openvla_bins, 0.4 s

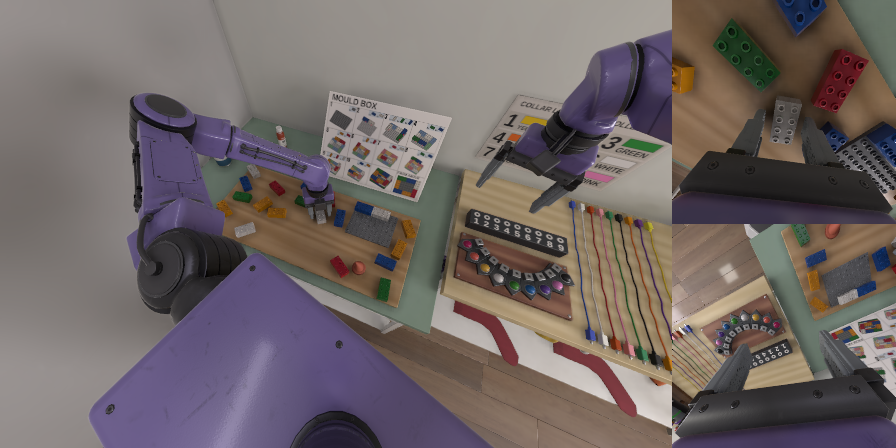R 344 -64 444, 0 51 86, -79 -53 31, 94. L -57 -40 801, 0 52 86, 98 -17 11, 52. Base. Head 38 59. Camera 704, 0 -51 -86

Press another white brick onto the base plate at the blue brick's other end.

128 128 128 128 128 128 255 128 129 130 128 128 128 140 128 128 128 128 128
